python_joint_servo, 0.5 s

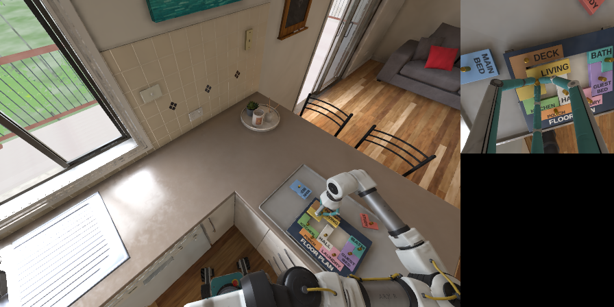R joints 90 107 -82 116 -95 100 21, 278 -535 71, -6 -14 -99, -97 23 3, 7, tips 0 -11 198, 9 5 199, -8 5 199. Torso joints 342. Base. Camera 84 -27 960, 59 -12 -80, -20 -98 -1
arm.servo_j([1.577, 1.871, -1.433, 2.032, -1.650, 1.737, 0.372])
arm.gripper.move(0.007)
arm.move_thumb(0.000, -0.011, 0.198)
arm.move_index(0.009, 0.005, 0.199)
arm.move_middle(-0.008, 0.005, 0.199)
torso.move(0.342)
base.move(0.000, 0.000, 0.000)

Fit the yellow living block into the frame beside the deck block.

arm.servo_j([1.571, 1.864, -1.436, 2.026, -1.654, 1.736, 0.377])
arm.gripper.move(0.004)
arm.move_thumb(0.000, 0.002, 0.193)
arm.move_index(-0.010, -0.006, 0.191)
arm.move_middle(0.010, -0.005, 0.190)
